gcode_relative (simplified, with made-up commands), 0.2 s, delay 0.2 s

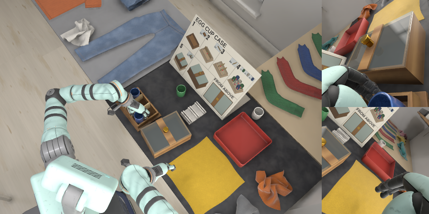R 405 9 198, 0 0 -100, 100 0 0, 81, tips 13 -10 103, 18 89 104, 3 90 105. L 457 312 70, 0 0 -100, -77 64 0, 39, tips 13 -11 105, 18 -62 106, 3 -63 105. Base. Camera 312 -190 1228, 20 39 -90, 89 -46 0

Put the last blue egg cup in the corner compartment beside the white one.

T2 G91 G1 X0.0 Y0.0 Z0.0 A0.0 B0.0 C0.0 S41.1
T2 M100 (thumb) -0.5 5.7 0.5
T2 M100 (index) 0.3 -4.7 0.5
T2 M100 (middle) -0.2 -3.6 0.5
